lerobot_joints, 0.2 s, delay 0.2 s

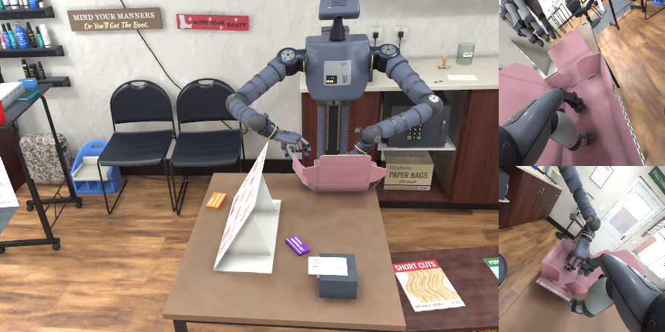R joints 54 48 -50 84 114 -74 -67, 534 -183 943, 0 29 -96, 0 96 29, 52, tips 15 15 124, 24 79 125, 6 85 125, -10 41 66, -21 39 60. L joints 64 30 -84 90 78 -47 -18, 520 10 819, 0 0 -100, -28 96 0, 48, tips 14 -16 124, 23 -78 126, 6 -78 125, -10 -40 66, -21 -39 60. Torso joints 690. Base. Camera 2164 -158 1828, -86 -12 -49, -10 99 -6
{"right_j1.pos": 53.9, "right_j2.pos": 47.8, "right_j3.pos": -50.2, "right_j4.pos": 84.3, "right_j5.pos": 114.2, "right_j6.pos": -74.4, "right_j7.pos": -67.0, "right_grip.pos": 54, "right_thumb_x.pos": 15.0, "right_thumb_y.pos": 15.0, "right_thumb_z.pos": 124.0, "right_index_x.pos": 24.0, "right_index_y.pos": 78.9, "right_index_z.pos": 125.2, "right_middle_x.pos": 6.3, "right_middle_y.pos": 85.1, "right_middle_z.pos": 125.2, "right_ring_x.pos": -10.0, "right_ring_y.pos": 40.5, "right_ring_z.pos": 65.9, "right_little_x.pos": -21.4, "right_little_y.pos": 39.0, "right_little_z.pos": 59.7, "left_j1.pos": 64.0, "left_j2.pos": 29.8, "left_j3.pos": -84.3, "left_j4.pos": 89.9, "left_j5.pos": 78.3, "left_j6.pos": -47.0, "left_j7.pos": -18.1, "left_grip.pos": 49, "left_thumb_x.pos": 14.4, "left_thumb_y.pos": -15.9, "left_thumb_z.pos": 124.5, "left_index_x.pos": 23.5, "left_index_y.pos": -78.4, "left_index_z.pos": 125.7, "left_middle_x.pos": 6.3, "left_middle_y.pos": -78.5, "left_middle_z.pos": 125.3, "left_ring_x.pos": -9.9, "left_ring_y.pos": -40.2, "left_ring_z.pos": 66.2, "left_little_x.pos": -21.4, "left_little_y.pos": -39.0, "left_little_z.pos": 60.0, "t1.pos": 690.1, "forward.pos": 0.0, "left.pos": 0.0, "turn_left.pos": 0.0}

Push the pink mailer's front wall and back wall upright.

{"right_j1.pos": 56.2, "right_j2.pos": 42.2, "right_j3.pos": -55.4, "right_j4.pos": 85.6, "right_j5.pos": 108.0, "right_j6.pos": -69.5, "right_j7.pos": -61.2, "right_grip.pos": 26, "right_thumb_x.pos": 15.0, "right_thumb_y.pos": 27.9, "right_thumb_z.pos": 124.1, "right_index_x.pos": 24.0, "right_index_y.pos": 66.7, "right_index_z.pos": 125.3, "right_middle_x.pos": 6.3, "right_middle_y.pos": 65.8, "right_middle_z.pos": 125.2, "right_ring_x.pos": -10.0, "right_ring_y.pos": 40.5, "right_ring_z.pos": 65.9, "right_little_x.pos": -21.1, "right_little_y.pos": 39.2, "right_little_z.pos": 59.5, "left_j1.pos": 64.1, "left_j2.pos": 29.9, "left_j3.pos": -84.4, "left_j4.pos": 90.1, "left_j5.pos": 78.1, "left_j6.pos": -47.0, "left_j7.pos": -17.8, "left_grip.pos": 50, "left_thumb_x.pos": 14.5, "left_thumb_y.pos": -15.7, "left_thumb_z.pos": 124.5, "left_index_x.pos": 23.4, "left_index_y.pos": -78.5, "left_index_z.pos": 125.7, "left_middle_x.pos": 6.2, "left_middle_y.pos": -78.7, "left_middle_z.pos": 125.2, "left_ring_x.pos": -9.9, "left_ring_y.pos": -40.3, "left_ring_z.pos": 66.5, "left_little_x.pos": -20.7, "left_little_y.pos": -38.9, "left_little_z.pos": 59.2, "t1.pos": 688.2, "forward.pos": 0.0, "left.pos": 0.0, "turn_left.pos": 0.0}
